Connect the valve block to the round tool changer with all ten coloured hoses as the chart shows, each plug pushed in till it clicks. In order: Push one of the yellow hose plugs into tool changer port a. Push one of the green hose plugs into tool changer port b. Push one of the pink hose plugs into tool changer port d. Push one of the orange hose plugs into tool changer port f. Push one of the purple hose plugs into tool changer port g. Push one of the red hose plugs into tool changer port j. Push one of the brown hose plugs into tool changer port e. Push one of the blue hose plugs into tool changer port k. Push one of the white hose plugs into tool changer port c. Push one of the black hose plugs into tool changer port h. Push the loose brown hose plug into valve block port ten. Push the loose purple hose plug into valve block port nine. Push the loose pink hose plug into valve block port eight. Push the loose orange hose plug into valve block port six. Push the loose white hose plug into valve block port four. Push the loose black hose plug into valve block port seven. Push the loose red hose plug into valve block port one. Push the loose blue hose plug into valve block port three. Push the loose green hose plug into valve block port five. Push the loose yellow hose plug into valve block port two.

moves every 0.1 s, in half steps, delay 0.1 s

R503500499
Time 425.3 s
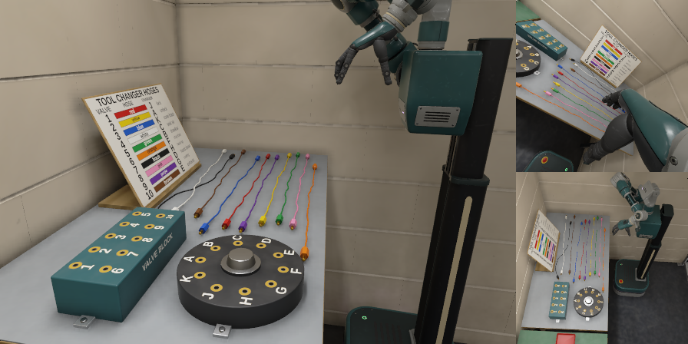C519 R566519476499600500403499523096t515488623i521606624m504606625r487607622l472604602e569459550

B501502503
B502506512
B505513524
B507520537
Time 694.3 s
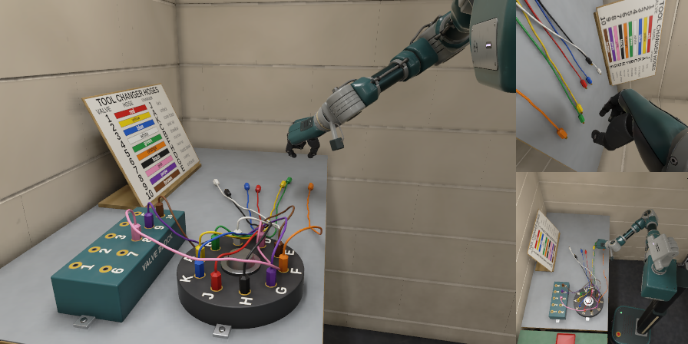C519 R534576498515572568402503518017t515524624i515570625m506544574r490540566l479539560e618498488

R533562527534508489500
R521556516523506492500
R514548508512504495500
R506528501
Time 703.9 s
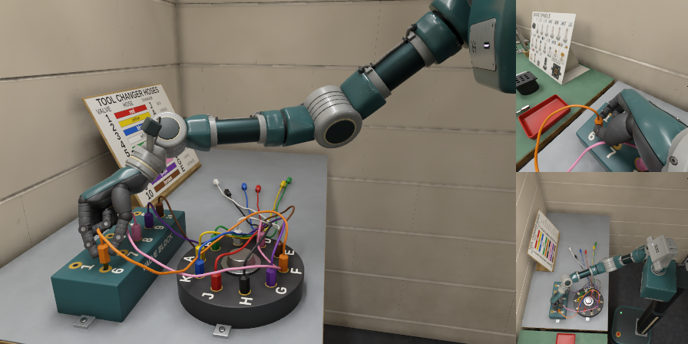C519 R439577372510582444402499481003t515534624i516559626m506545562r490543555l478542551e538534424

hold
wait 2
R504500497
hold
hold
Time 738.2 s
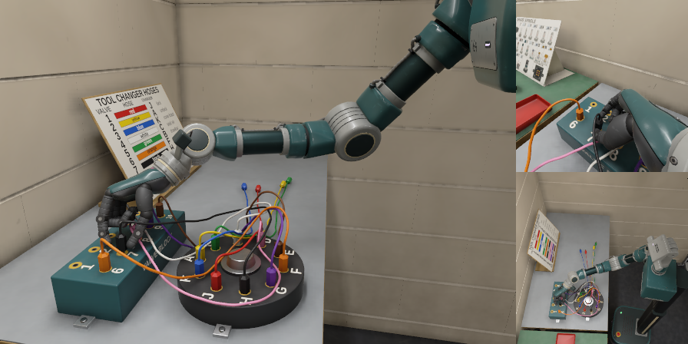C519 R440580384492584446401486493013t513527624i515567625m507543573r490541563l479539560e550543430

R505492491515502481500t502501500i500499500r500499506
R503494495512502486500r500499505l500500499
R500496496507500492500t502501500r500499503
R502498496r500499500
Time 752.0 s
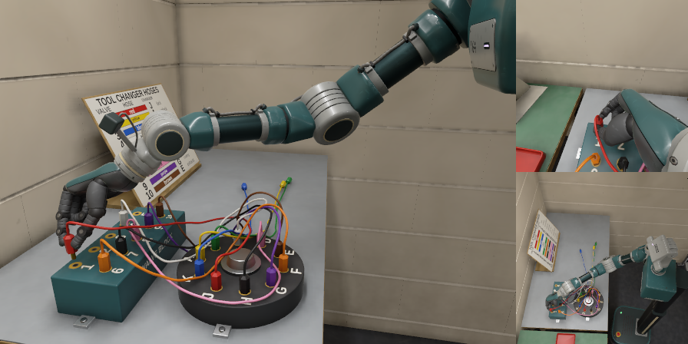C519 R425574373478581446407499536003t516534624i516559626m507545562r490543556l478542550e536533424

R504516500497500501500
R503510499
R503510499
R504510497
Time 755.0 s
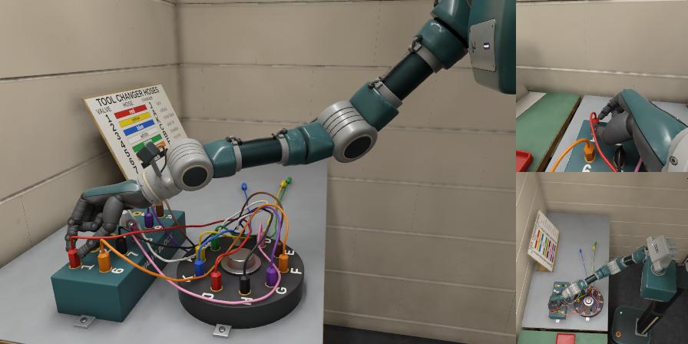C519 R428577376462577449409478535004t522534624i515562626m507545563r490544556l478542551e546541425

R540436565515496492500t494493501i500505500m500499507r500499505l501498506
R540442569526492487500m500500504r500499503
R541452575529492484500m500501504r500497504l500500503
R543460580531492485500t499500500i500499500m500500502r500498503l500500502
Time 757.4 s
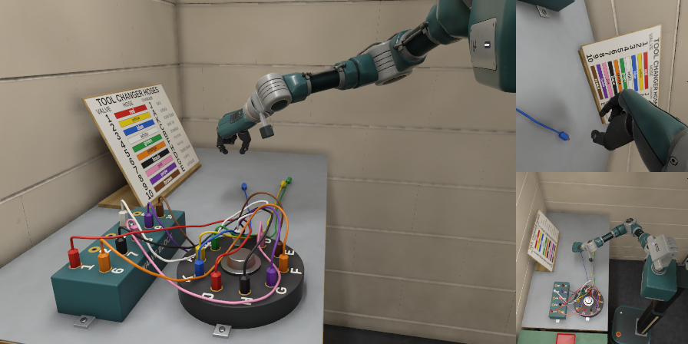C519 R484569490500579562400501498018t515524625i515570626m506544574r490540566l478539559e585510485

R524562540534494496500
R519566528533494498500
R512560516522496498500
R507548508509498500500
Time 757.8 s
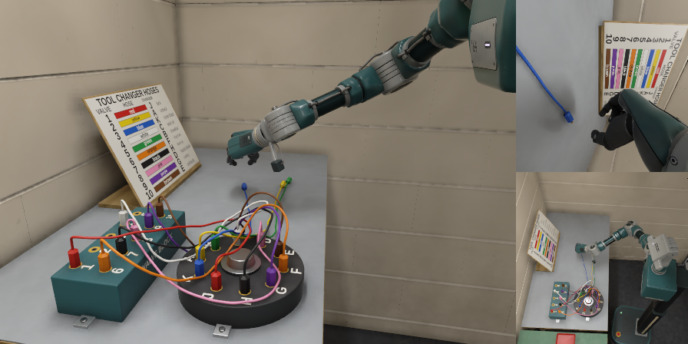C519 R489584501498559581400506493018t515524625i515570626m506544574r490540566l478539559e587517482

R505528503
R503508499502500501500
hold
hold
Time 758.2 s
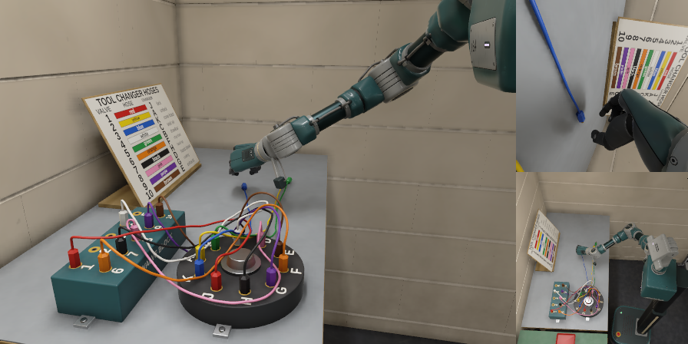C519 R490589502498557582400506493018t515524625i515570626m506544574r490540566l478539559e587519481

hold
R501512498500502500500
R499526497
R499536497
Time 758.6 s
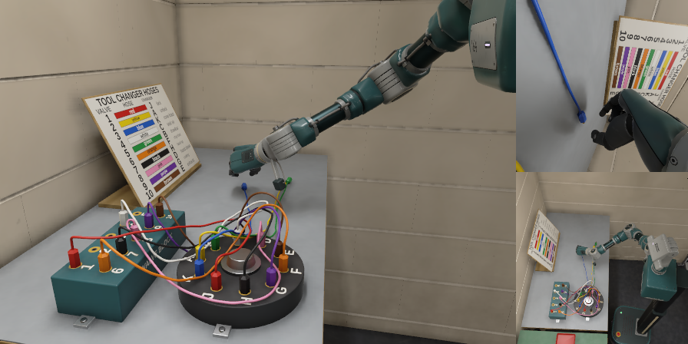C519 R490591502499557582400506494018t515524625i515570626m506544574r490540566l478539559e586520480

R501536498e486514488
R502536496
R502532496500500500500
R503520495
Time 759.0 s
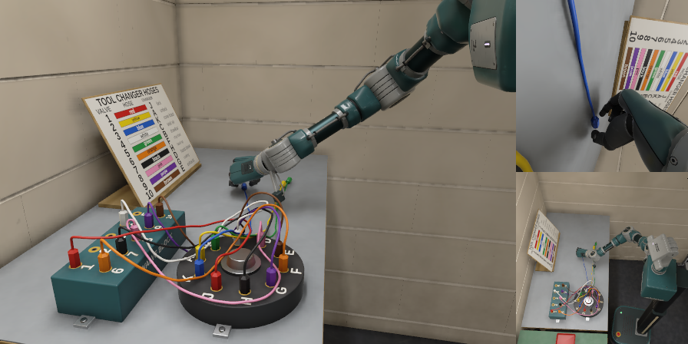C519 R489600502499557582400506494018t515524625i515570626m506544574r490540566l478539559e583524477

hold
R504504497
hold
Rt500503500i501496500
Rt500505500i501494500
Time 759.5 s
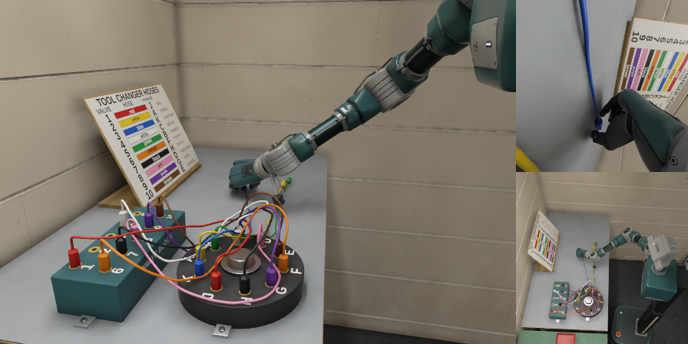C519 R489600502499557582400506494017t515524625i514570626m506544574r490540566l478539559e583525476

Rt500505500i501494500
Rt499505500i501492500
Rt499505500i501492499
Rt500504500i502490499
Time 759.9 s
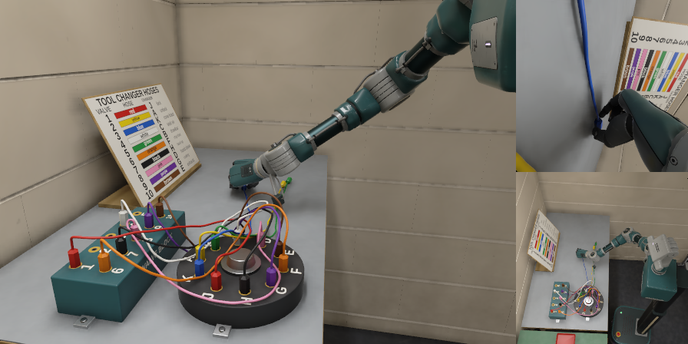C519 R489600502498557582400505494010t515530625i514567627m506544574r490540566l478539559e583525476

Rt500505500i501490499
Rt500505500i501491499
Rt500501499i501494498
Rt501511496i502484495m500500498r500500499l501501499
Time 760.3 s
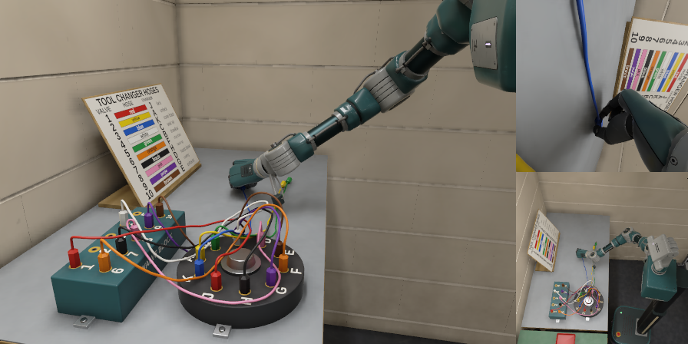C519 R489600502498557582400505494004t515534625i515563627m506544575r490540566l478539559e583525476

Rt503521492i505474490m500500497r500500497l501501497
Rt503528488i506469486
Rm500500497r500500497l501500497
Ri503469486m500500497r500500497
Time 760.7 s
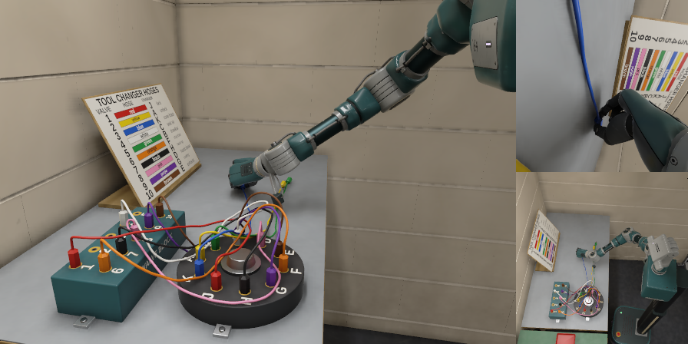C519 R489599502498557582400505494001t515536624i517561626m506544572r490540563l479540557e583525476

R506502497t503526489m500500497l500500498
R504478493i506470486m500500497r500500497l500500498
R500448488498500499500m500500497l500500498
R494416481493502501500t502524490i505474488m500500497r500501497l500501498
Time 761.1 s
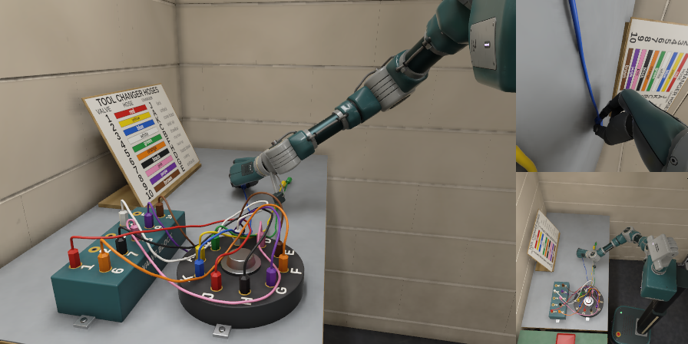C519 R489597501499557582400506494001t516536624i515560626m506544568r490540560l479540554e584524477

R490402472482502499500t500516494i503482493m500500497l500501498
R486396463476502498500t500514495i503484494m500500497e504448530
R482398458473504499500t500517494i503482493m500500497r499501499l500501499e497450526
R479404450473504499500t500520493i504479492m500501498r499501499l500501499e490460518
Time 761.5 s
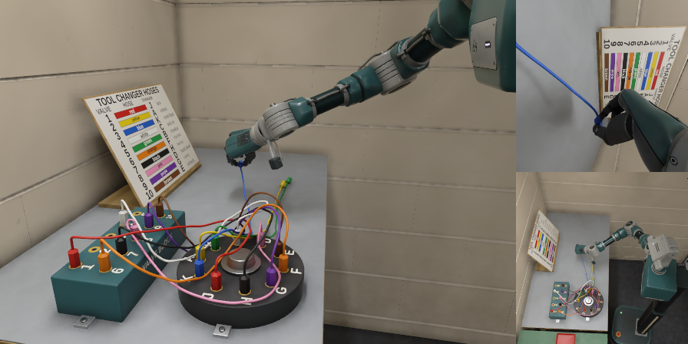C519 R487577495500568573400505495002t517534624i516559626m506544564r490541557l479541552e586515483

R477410442470504500500t500523491i504477490e484472509
R474416436470504500500t500521492i503479492r500501499e475476505
R471422432470504500500t501518493i500481492
R467428427471504498500t503515495i499484494r500501499
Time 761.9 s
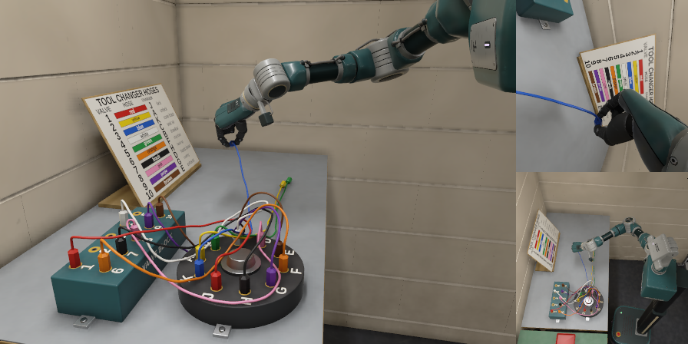C519 R480556480501584555400504497002t514535624i515559626m506545563r490542556l478542551e581507485

R465434422471504498500t503513496i503486496
R464440419472504501500
R463446418472504501500t501514495i502486495
R460454415472504501500
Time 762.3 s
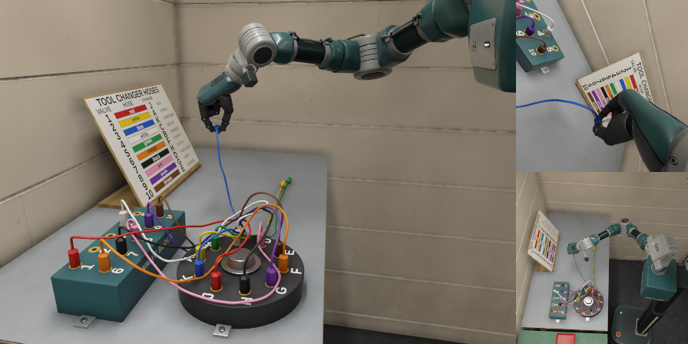C519 R473545464502593538400503498003t517534624i517559626m506545563r490543556l478542551e573506483

R459462412470504502500
R457470411470504502500e445500472
R455474412470504502500e445502468
R454484409470502502500
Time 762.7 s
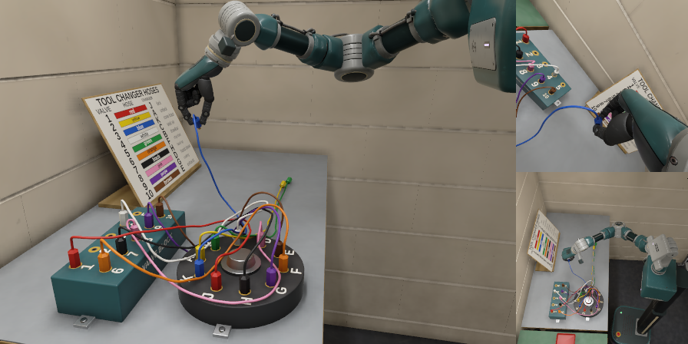C519 R462537442502599513400502501003t517534624i516559626m506545563r490543556l478542551e557507475

R455492407470502502500
R454502409469504503500
R452510412467506502500
R451522414467504502500t500515495i503485495
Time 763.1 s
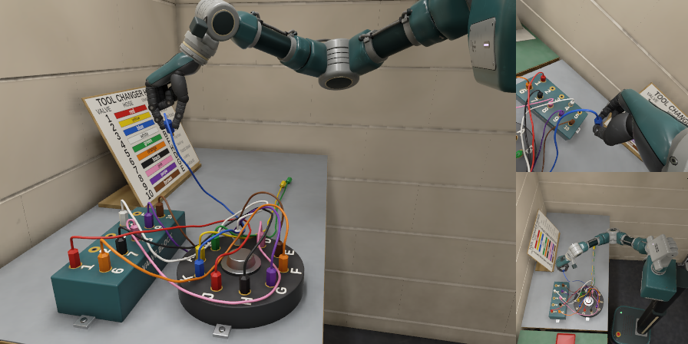C519 R452538422502599489400502503003t517534624i516559626m506545563r490543556l478542551e547512465

R449532418466504504500
R452548426463506505500
R454560434463506505500t500518494i502482493
R458572448465504506500t501521493i503479492e492540452
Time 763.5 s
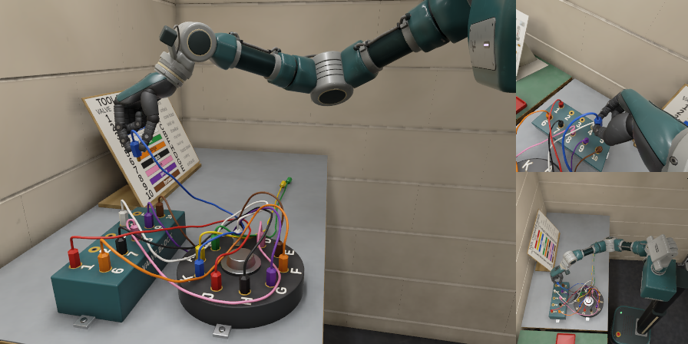C519 R440547405499593462400501506003t516534624i516559626m506545563r490543556l478542551e541520453

R461582458465504506500t501523491i503477490e496540452
R465592472472504505500t502526489i504474488e495536450
R470592484480504503500t503528488i498471486
R480576496489504503500t510525489
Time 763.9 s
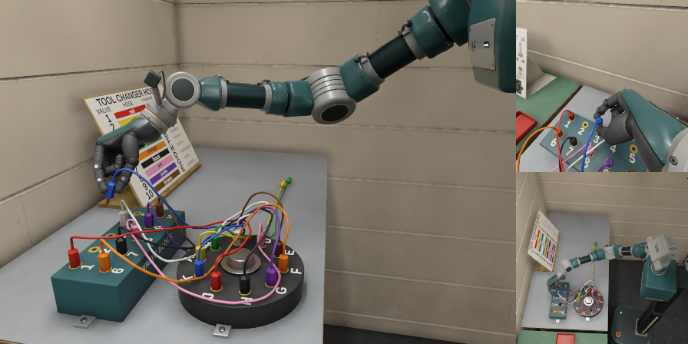C519 R433563398496583445400500507000t508538623i522558626m506545563r490543556l478542551e541526445

R488556500t515525489i502473487
R497530501
R500508500502500501500
Rt510525490i504477490
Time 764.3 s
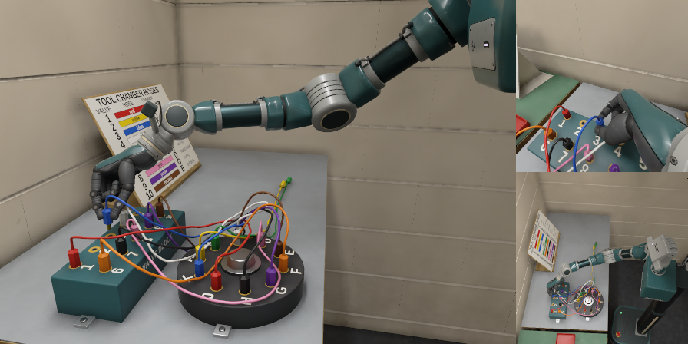C519 R430574398495581442400499509002t515535624i516558626m506545563r490543556l478542551e539529439

Rt504517494i502485495
Rt501514495i501489496
Rt500514495
Ri502487496
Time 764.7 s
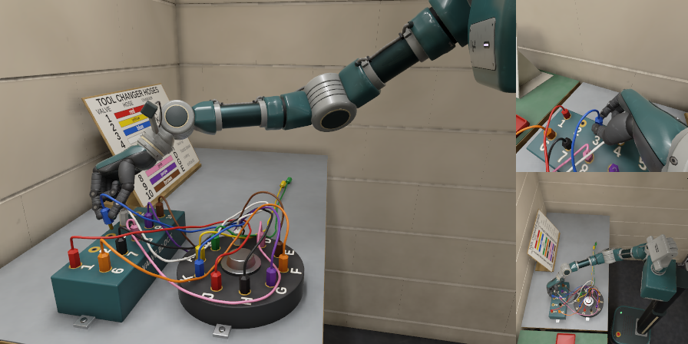C519 R430573398495581442400499508002t520535624i515560626m506545563r490543556l478542551e539529439

Rt499512496
hold
hold
hold
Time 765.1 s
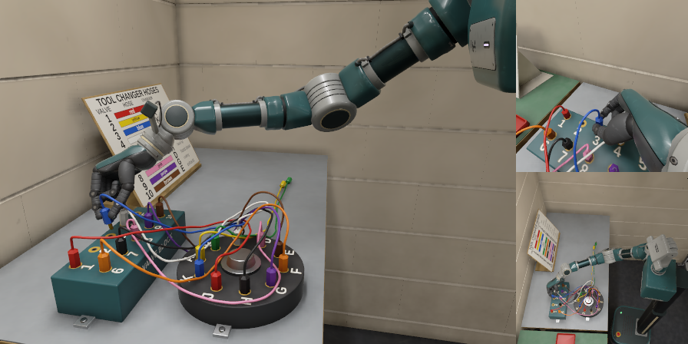C519 R430573398495582442400499508002t518535624i515560626m506545563r490543556l478542551e539529439

R503504499498500504500
R503506499496500507500
R502508501495500509500
R502508501496500507500
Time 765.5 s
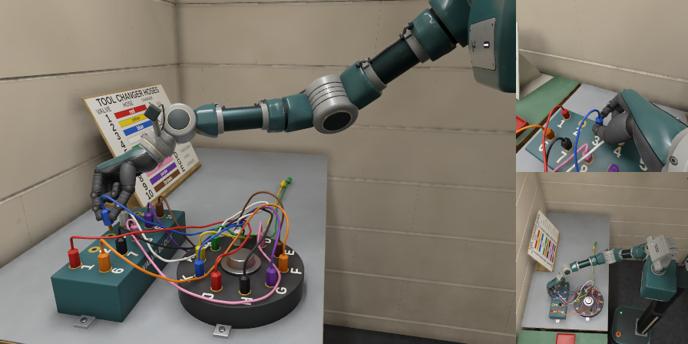C519 R430574398492580441400496508002t518535624i515560626m506545563r490543556l478542551e540530439

R503506499497500505500t499512496i503486495
R502506496
R503508495t498513496i502484494
R503510495
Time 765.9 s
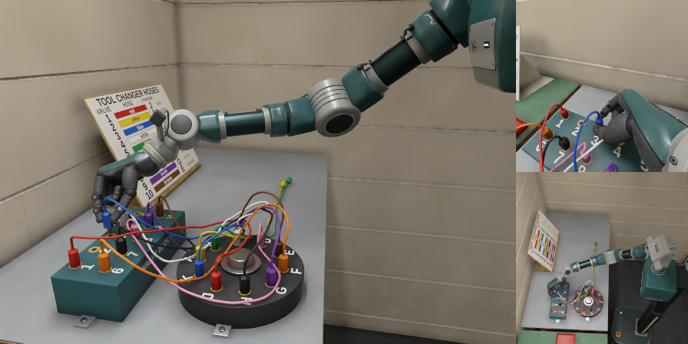C519 R430576398490579439401493508002t516535624i516559626m506545563r490543555l478542551e541532438

R504512497
R503514499t501515495i503484494
R503512499t502518494i504481493
Rt502521492i504479491
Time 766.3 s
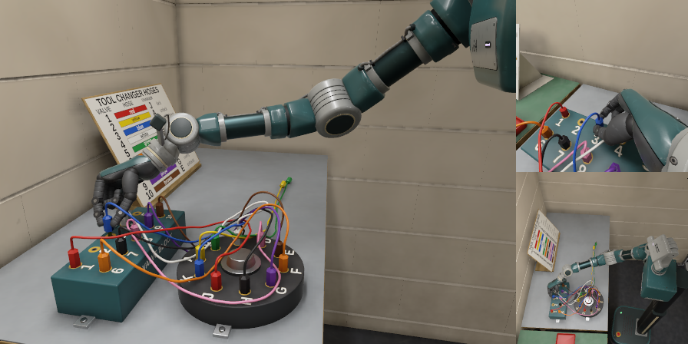C519 R430578398489579439401493508003t516534624i516558626m506545563r490543555l478542551e541532437

Rt501524491i503476490
Rt501526489i502474488
Rt502529488i503472486
R504500497i504472486
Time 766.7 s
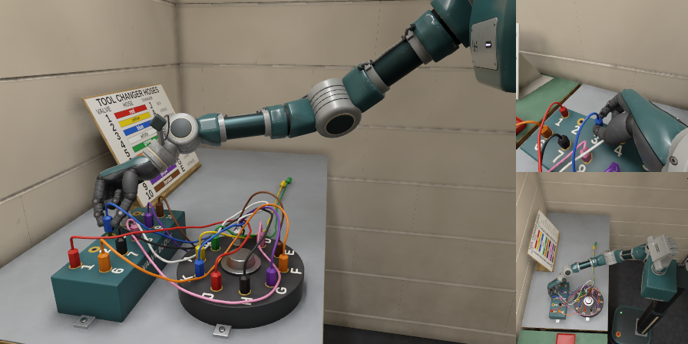C519 R430578398489579439401493508002t516534624i516558626m506545563r490543555l478542551e541532437

R504492497
R504486497
R504482497t501522492i504478491
R502486496t500514495i502486495
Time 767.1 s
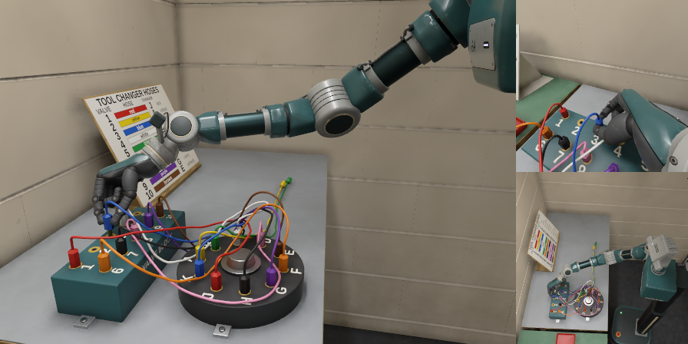C519 R430576398490579439401493508002t516534625i516558626m506545563r490543555l478542551e541532438

hold
R502498496
hold
hold
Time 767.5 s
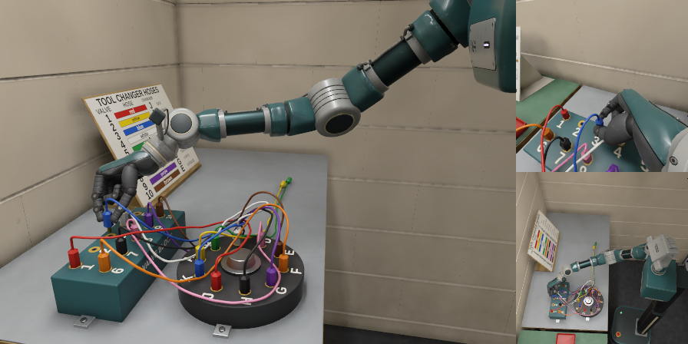C519 R430575398490579439401493508003t515534624i516558626m506545563r490543555l478542551e541532438

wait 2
R502500496
R500504496
R500506496
R502508496
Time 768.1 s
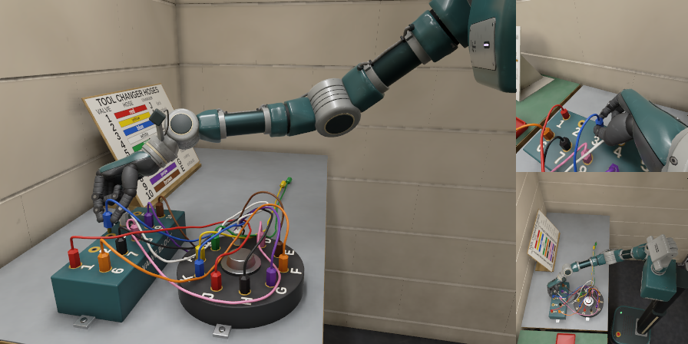C519 R430576398490579439401493508003t515534624i516558626m506545563r490543555l478542551e541532438

R503512499
R503514499
R503510499501500498500t502518494i503482493
Rt502521493i504480492
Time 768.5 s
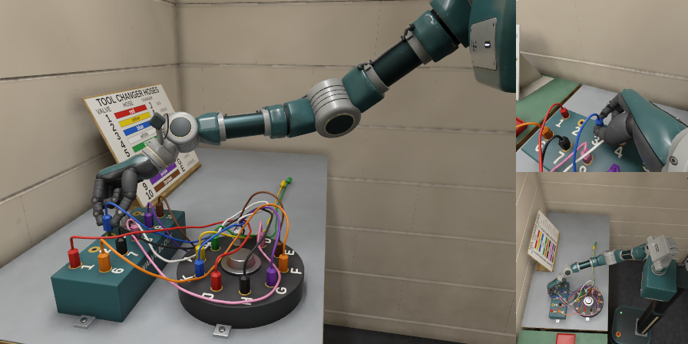C519 R430577398489579439401493508003t515534624i516558626m506545563r490543555l478542551e541532437

Rt502523492i504477491
Rt502526490i504475489
Rt502528488i502472486
R504504497t503529487i504471485
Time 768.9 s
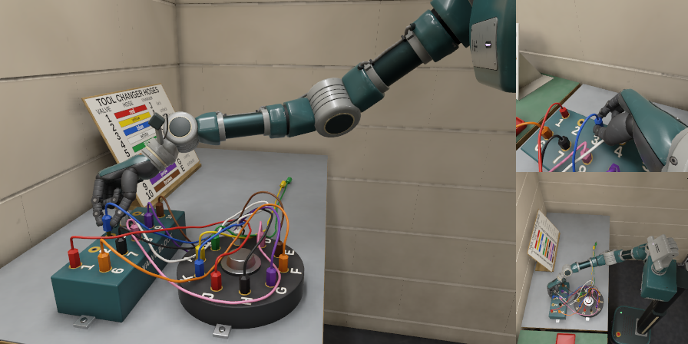C519 R430577398490579440401494508002t515534624i518558626m506545563r490543555l478542551e540531437

R504498497i505471486
R504492497
R502486496
R503484495t503523492i504477490
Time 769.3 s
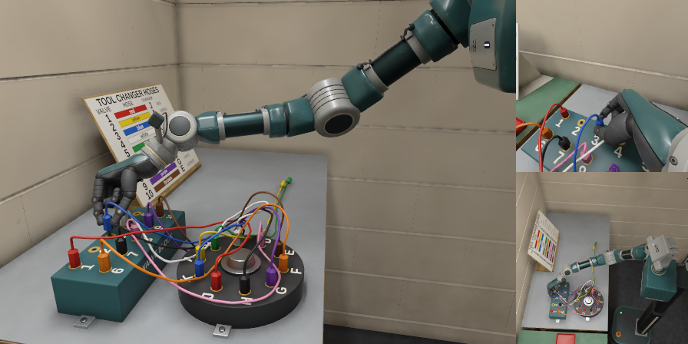C519 R430577398490579440401494508002t514534624i516558626m506545563r490543555l478542551e541531437

Rt503515496i503485495m500500499
R504496497
hold
Rt503515495
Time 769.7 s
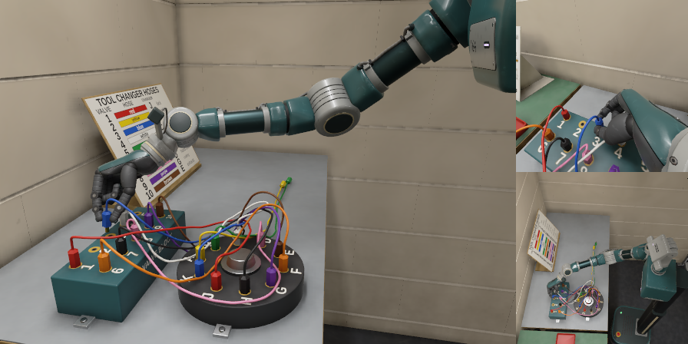C519 R430575398490579440401494508003t513534625i517558626m506545562r490543555l478542551e541531438

hold
hold
hold
R504498497499500497500
R504500497497500494500
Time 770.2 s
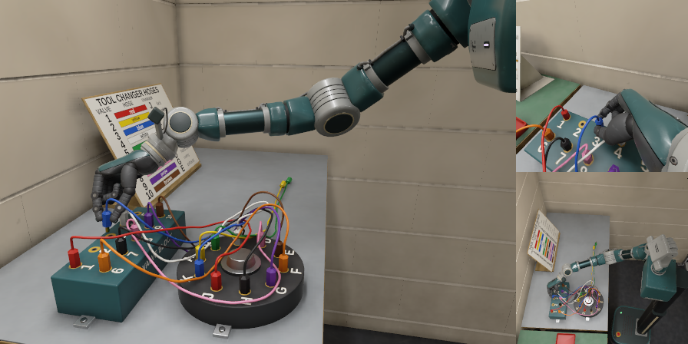C519 R430575398490579440401494508003t513534625i517558626m506545562r490543555l478542551e541531438

R503502499497500494500
R501504498
R501506498
R504508497
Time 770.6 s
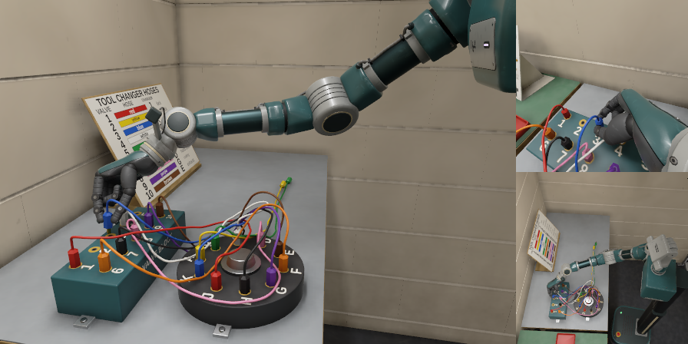C519 R430576398493578438400498508003t513534625i517558626m506545562r490543555l478542551e540531437

R504512497
R503514499t503517495i501483494m500500501
Rt503520493i502480492
R503506499t503523492i503477490
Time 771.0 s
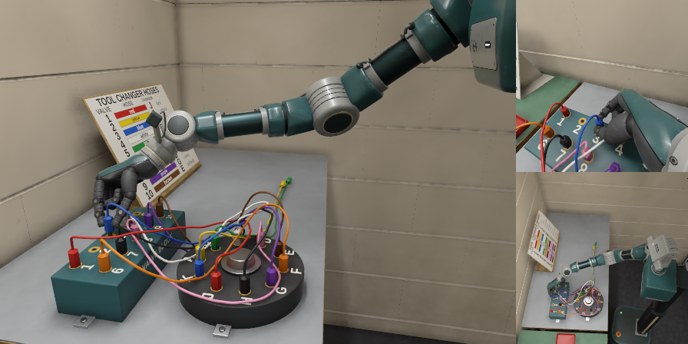C519 R430578398493578438400498508003t514534625i516558626m506545563r490543555l478542551e540531436

Rt504526490i505475489
Rt504528489i504472487
Rt504531487i504470485
R504510497
